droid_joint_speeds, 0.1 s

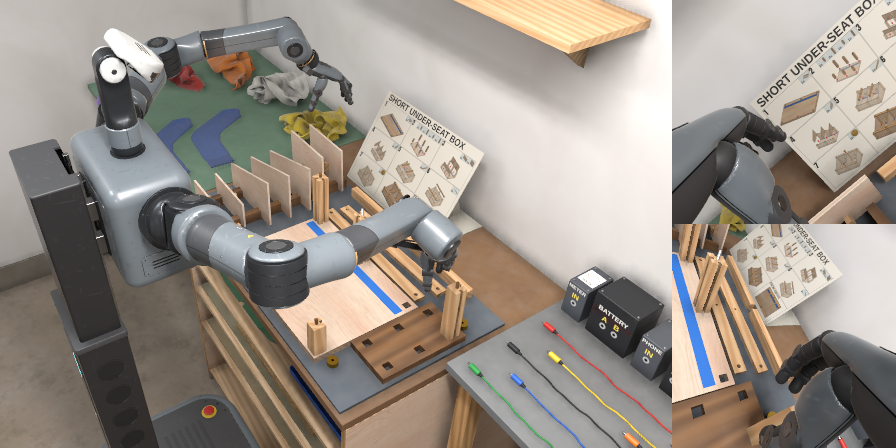R joints 80 107 -88 110 122 -44 -30, 532 -401 225, -1 0 -100, 79 62 -1, 46, tips 17 15 123, 26 78 125, 6 78 125, -13 40 67. L joints 77 71 -66 73 -95 59 -164, 694 268 289, 0 1 -100, -100 10 0, 96, tips 17 13 122, 29 -106 123, 6 -107 125, -18 -107 121. Torso joints 707. Base. Camera -204 -1165 1196, 42 66 -62, 84 -54 1

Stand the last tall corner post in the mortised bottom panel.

[-0.07, -0.14, -0.02, 0.06, -1.48, 0.22, 2.28, 0.52, 0.000, 0.000, 0.000, 0.000, 0.000, 0.000, 0.000, 0.000, 0.000, 0.000, 0.000, 0.000, 0.00, -0.01, 0.00, -0.01, 0.00, 0.00, 0.00, 0.00, 0.000, 0.000, 0.000, 0.000, 0.000, 0.000, 0.000, 0.000, 0.000, 0.000, 0.000, 0.000, 0.000, 0.000, 0.000, 0.00]
